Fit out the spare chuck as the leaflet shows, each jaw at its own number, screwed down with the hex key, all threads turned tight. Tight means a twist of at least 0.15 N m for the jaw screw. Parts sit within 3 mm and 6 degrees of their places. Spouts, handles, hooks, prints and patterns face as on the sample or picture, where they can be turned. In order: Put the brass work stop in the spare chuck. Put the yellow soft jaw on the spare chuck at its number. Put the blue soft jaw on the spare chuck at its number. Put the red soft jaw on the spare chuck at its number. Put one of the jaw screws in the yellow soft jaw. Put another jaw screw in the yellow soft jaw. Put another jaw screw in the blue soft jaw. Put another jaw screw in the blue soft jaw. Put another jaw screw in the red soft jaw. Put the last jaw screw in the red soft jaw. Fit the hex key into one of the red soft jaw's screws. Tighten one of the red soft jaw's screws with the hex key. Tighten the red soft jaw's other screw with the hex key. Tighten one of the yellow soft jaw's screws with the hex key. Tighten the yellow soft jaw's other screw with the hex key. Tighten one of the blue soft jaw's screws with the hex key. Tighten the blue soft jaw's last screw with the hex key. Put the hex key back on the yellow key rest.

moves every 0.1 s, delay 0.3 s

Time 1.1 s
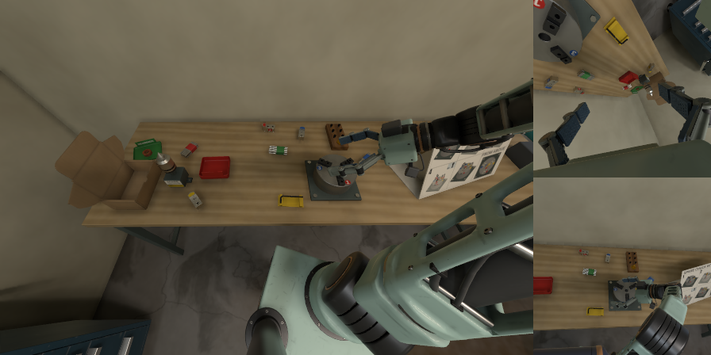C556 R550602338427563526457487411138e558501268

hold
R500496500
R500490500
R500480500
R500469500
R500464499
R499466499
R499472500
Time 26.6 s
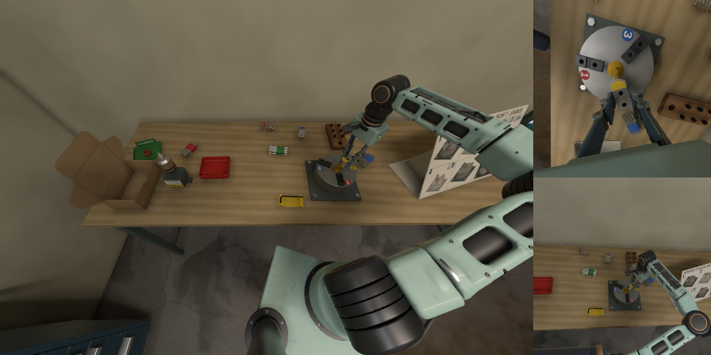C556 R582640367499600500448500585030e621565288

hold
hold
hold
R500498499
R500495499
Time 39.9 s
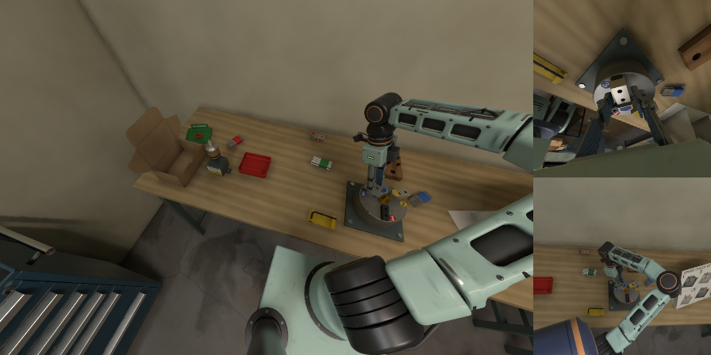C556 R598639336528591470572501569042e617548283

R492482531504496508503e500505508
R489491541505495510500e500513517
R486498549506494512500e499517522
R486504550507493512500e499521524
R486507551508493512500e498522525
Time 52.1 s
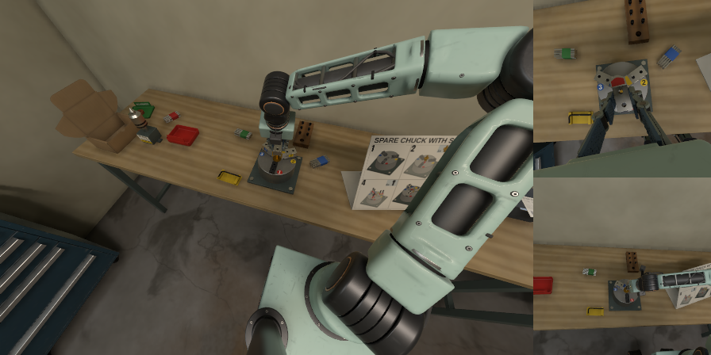C556 R509624365507593535599498484030e579526306

R500509499
R501504499
hold
R500499500
hold
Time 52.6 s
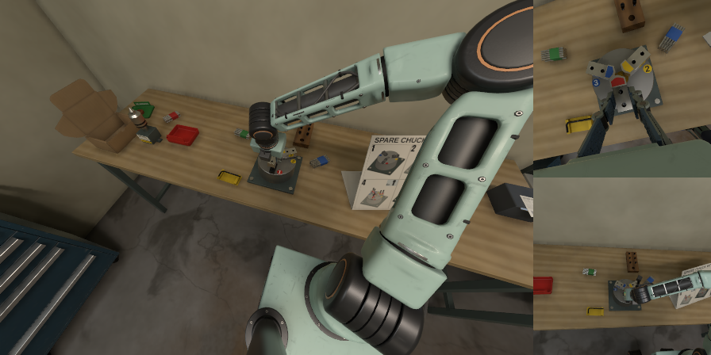C556 R506635361511592537596500472030e571527311

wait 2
R501500498
R501501496
R502502496
R502503496
R501505497
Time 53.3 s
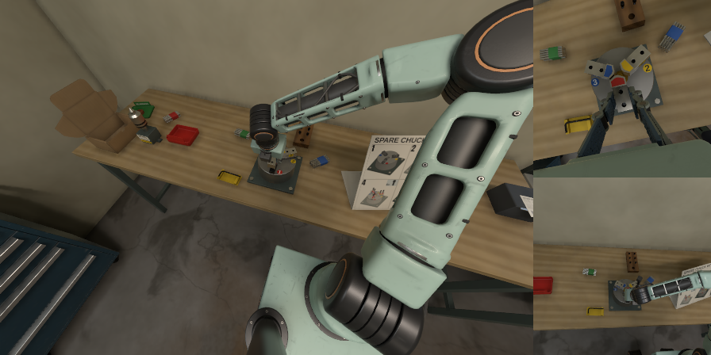C556 R506636361511592537596500472030e571527311

R500506498
R499505500
R500503500
R500502500
hold
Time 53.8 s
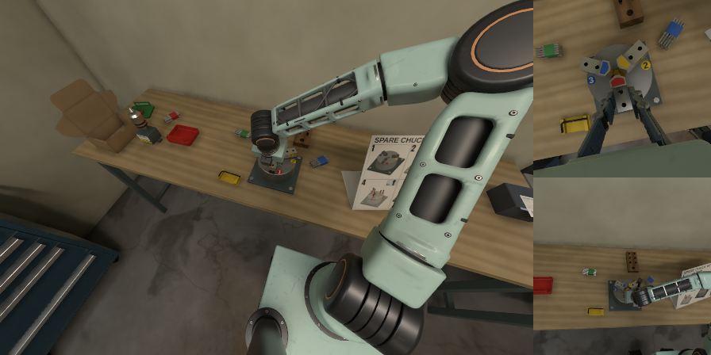C556 R507639360511592537596500472030e571528312

hold
R500501500500500500512
hold
hold
hold
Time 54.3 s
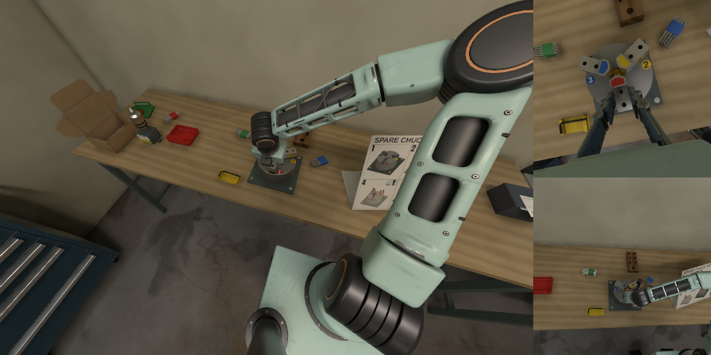C556 R507640360511592536596500472030e571528313

R500499500
R500495500
R500490500
R501481501e505493491
R502473503500500500483e508491487
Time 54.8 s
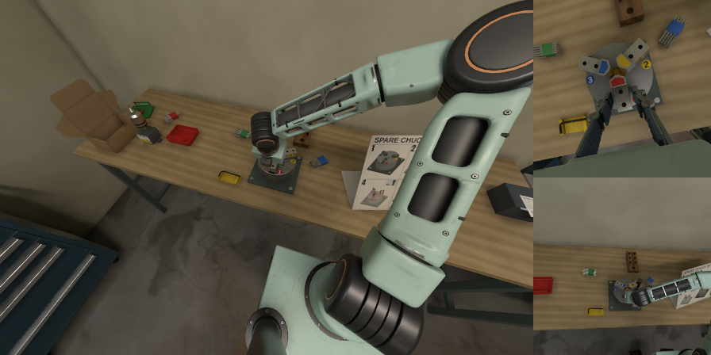C556 R507640360511593536596500472042e571529313

R508469509500499500500e511491484
R514469517501497500500e515494483
R523477528501496500500e519501489
R528487535500496500500e520508496
R532497541500496500500e520514502
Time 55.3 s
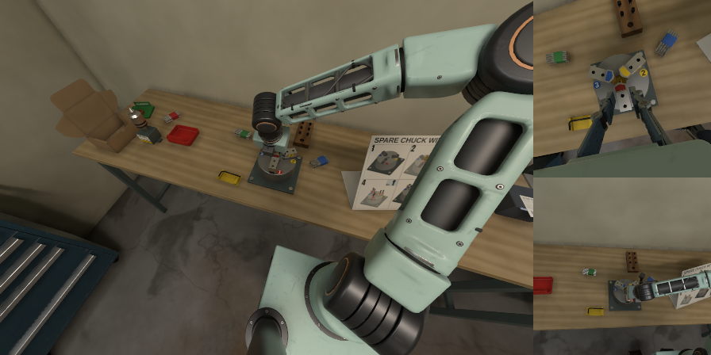C556 R509627363510592537596500473027e574525307

R534504542501496499500e518518505
R534509542501496499500e517520508
R533511542501496500500e516521509
R534512542502496500500e514522510
R533514540502496499500e512523510
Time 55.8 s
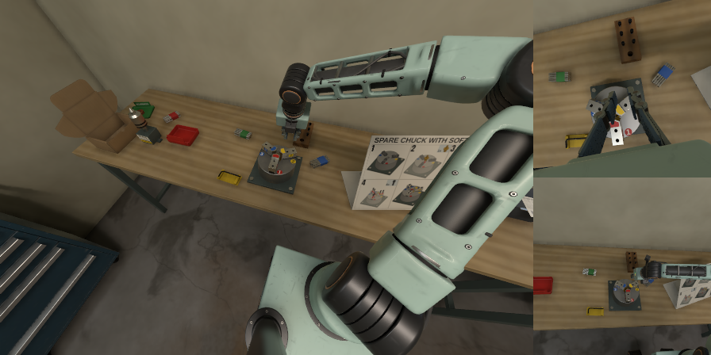C556 R524624383507592538598500481025e585529305

R532517540502496499500e510526512
R529521538501496500500e509527513
R528527536501496500500e507528514
R523531530502496499500e505528514
R516532523502497499500
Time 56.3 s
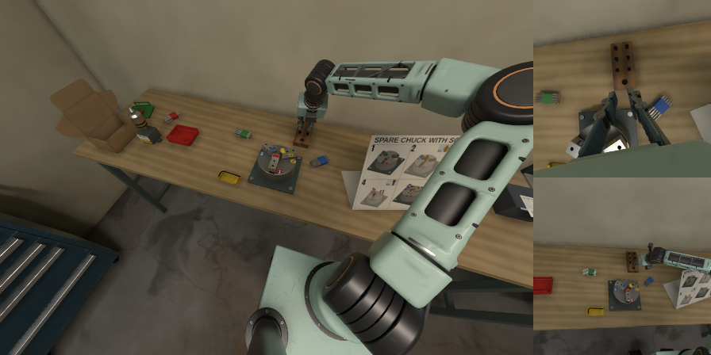C556 R542631405504592540599500488025e592542311

R509530516502497500500
R504522509
R501513505
R499506502
hold
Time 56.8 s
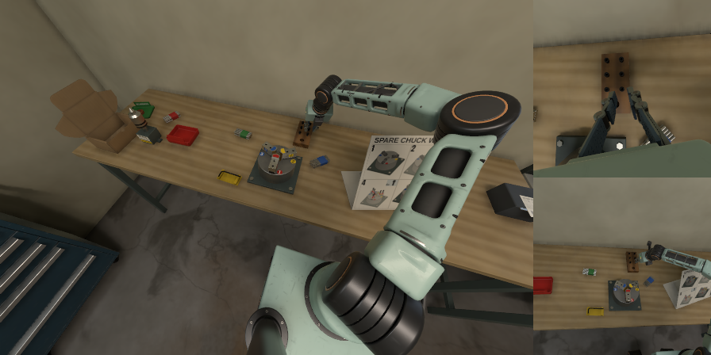C556 R551647419502591541600500495025e595557318

R500500500
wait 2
R499502501
R499505503
R499509506499500499500
R499513508
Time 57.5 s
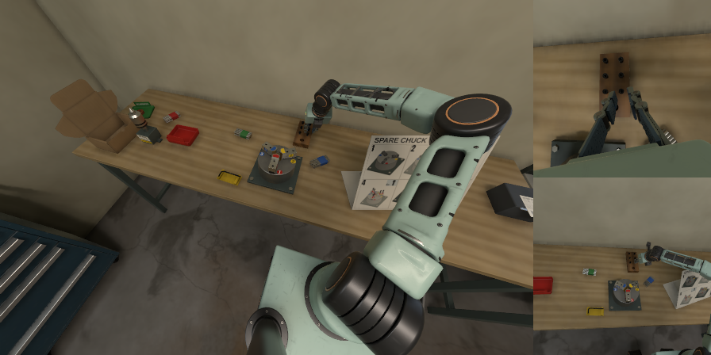C556 R551650420502591542600500494025e594559319

R499514507e497513507
R500512506
R500508504
R501504503
hold
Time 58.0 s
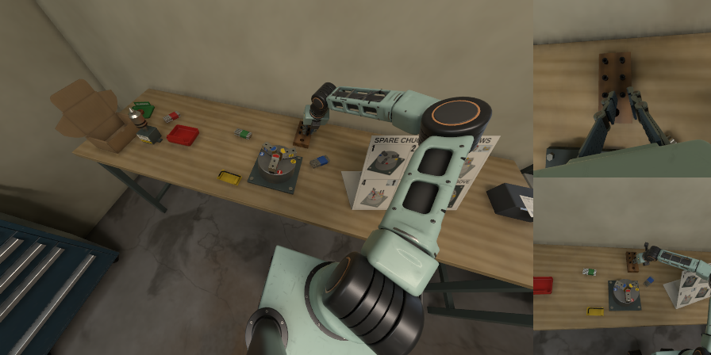C556 R551655423503591541600499495025e592563322

hold
R499500499500500500475
hold
R500500500
hold
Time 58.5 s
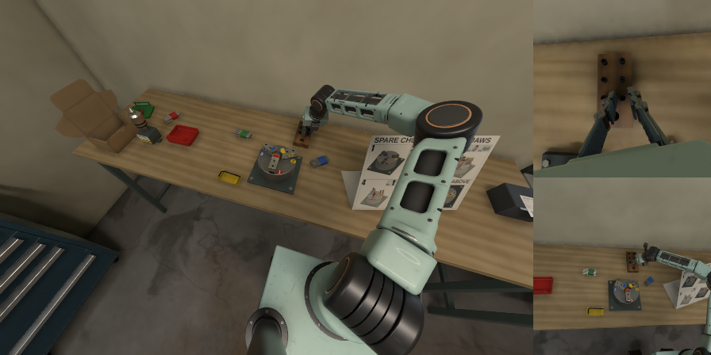C556 R551657424503591541600500494025e592565323

hold
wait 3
R500498500
R500496500
R500493500
R500490500
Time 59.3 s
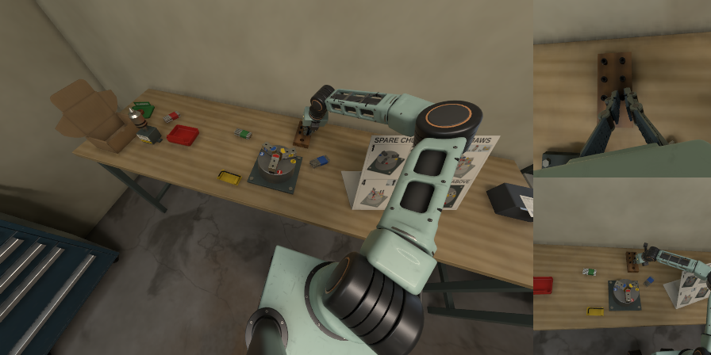C556 R551657424503591541600499494012e592565323

R500488500
R500487500
R500487500
R500486499
R498479495500499500500e504490493
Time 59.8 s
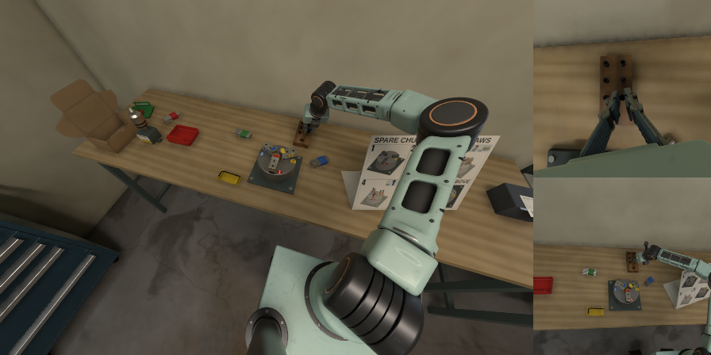C556 R551653424503591541600499494012e592562322

R494471489500498500500e505484489
R490464480500497500500e506477484
R485462472500497500500e506472480
R482466465500496500500e506471478
R479471461499496501500e505472476
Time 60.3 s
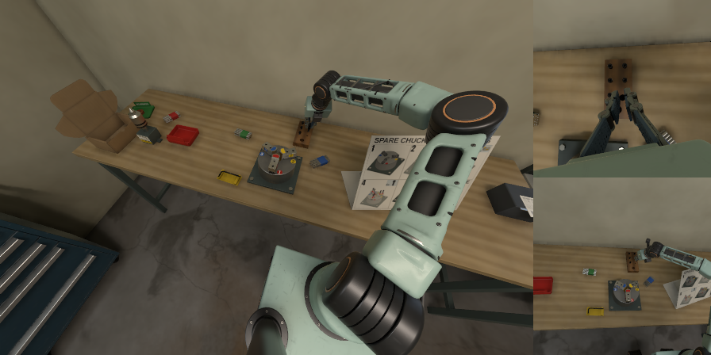C556 R550643421502591542600500496012e593557319

R477474458499496501500e504473475
R477476456499496500500e503475476
R477480456499496500500e502477476
R477485456499496501500e501480477
R479495459499496501500e501485481
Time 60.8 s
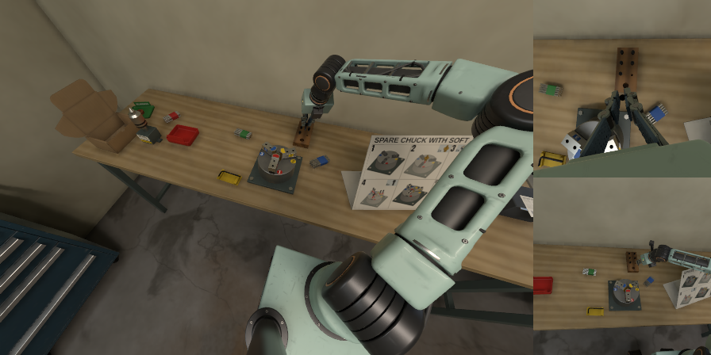C556 R540625402499591542600500503012e596541307

R481505465499496500500e500491489
R486514476
R492518487499498501500
R497515494
R499510498
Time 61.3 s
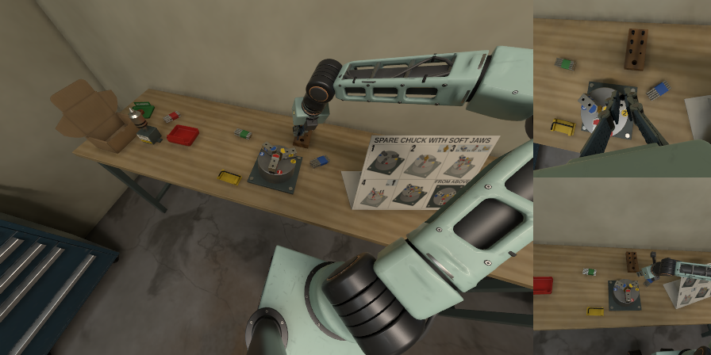C556 R529620380496591542599499510012e596531296

R500506500
R500504501
hold
hold
R500500500
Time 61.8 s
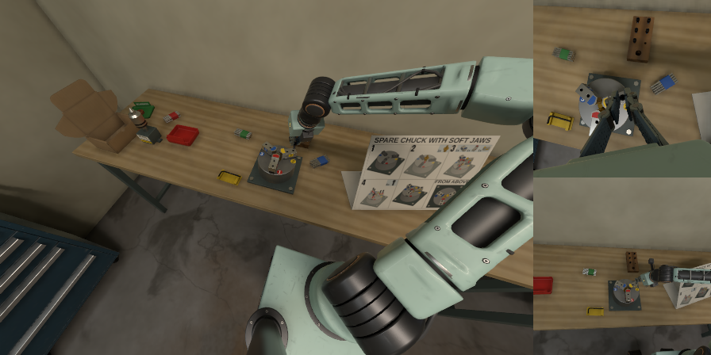C556 R527626377495591541599500512012e596532297

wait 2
R500501500
R499502500
R499503500
R499503500
R500503500
R500504500
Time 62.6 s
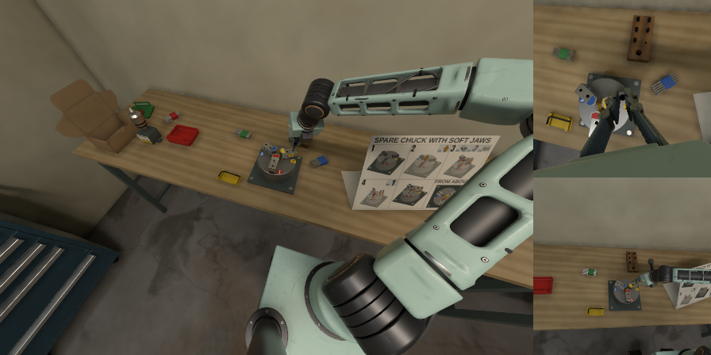C556 R527627377495591541599500512012e596532297

R500504500
R499504500
R500503499
R500503500
hold
